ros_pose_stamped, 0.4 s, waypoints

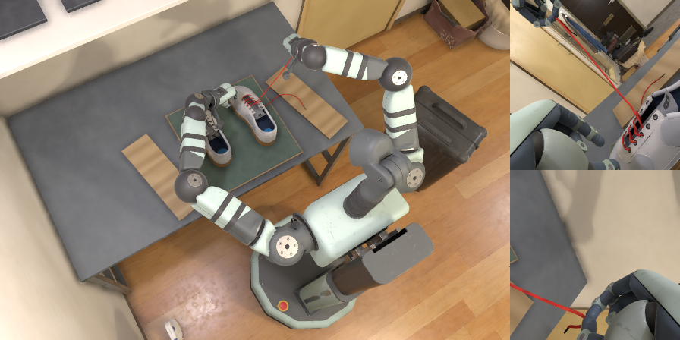R 573 -155 1072, 0 -34 -94, 100 0 0, 0, tips 15 34 92, 16 43 92, 6 37 56, -8 35 49. L 597 63 927, 5 -29 -95, -27 92 -30, 9, tips 13 -24 104, 13 -55 105, 5 -37 63, -8 -34 56. Base. Camera -35 455 2260, 26 -23 -94, -52 -85 6
right_pose: {position: {x: 0.5730, y: -0.1554, z: 1.0724}, orientation: {x: 0.696, y: 0.696, z: -0.123, w: 0.123}}
right_gripper: {position: 0.0000}
right_thumb: {thumb_x: 0.0149, thumb_y: 0.0338, thumb_z: 0.0917}
right_index: {index_x: 0.0164, index_y: 0.0427, index_z: 0.0920}
right_middle: {middle_x: 0.0055, middle_y: 0.0373, middle_z: 0.0560}
right_ring: {ring_x: -0.0083, ring_y: 0.0355, ring_z: 0.0494}
left_pose: {position: {x: 0.5970, y: 0.0628, z: 0.9274}, orientation: {x: -0.139, y: 0.979, z: -0.150, w: 0.005}}
left_gripper: {position: 0.0093}
left_thumb: {thumb_x: 0.0127, thumb_y: -0.0238, thumb_z: 0.1044}
left_index: {index_x: 0.0127, index_y: -0.0548, index_z: 0.1050}
left_middle: {middle_x: 0.0052, middle_y: -0.0366, middle_z: 0.0625}
left_ring: {ring_x: -0.0083, ring_y: -0.0335, ring_z: 0.0557}
base: {forward: 0.0000, left: 0.0000, turn_left: 0.000}

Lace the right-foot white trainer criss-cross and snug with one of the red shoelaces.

right_pose: {position: {x: 0.5664, y: -0.1585, z: 1.0604}, orientation: {x: 0.723, y: 0.675, z: -0.104, w: 0.107}}
right_thumb: {thumb_x: 0.0156, thumb_y: 0.0399, thumb_z: 0.0886}
right_index: {index_x: 0.0170, index_y: 0.0376, index_z: 0.0888}
right_middle: {middle_x: 0.0055, middle_y: 0.0373, middle_z: 0.0555}
right_ring: {ring_x: -0.0083, ring_y: 0.0349, ring_z: 0.0483}
left_pose: {position: {x: 0.5969, y: 0.0627, z: 0.9274}, orientation: {x: -0.140, y: 0.978, z: -0.152, w: 0.005}}
left_gripper: {position: 0.0094}
left_thumb: {thumb_x: 0.0127, thumb_y: -0.0233, thumb_z: 0.1043}
left_index: {index_x: 0.0127, index_y: -0.0555, index_z: 0.1052}
left_middle: {middle_x: 0.0051, middle_y: -0.0371, middle_z: 0.0621}
left_ring: {ring_x: -0.0084, ring_y: -0.0338, ring_z: 0.0553}
base: {forward: -0.0001, left: 0.0001, turn_left: 0.000}
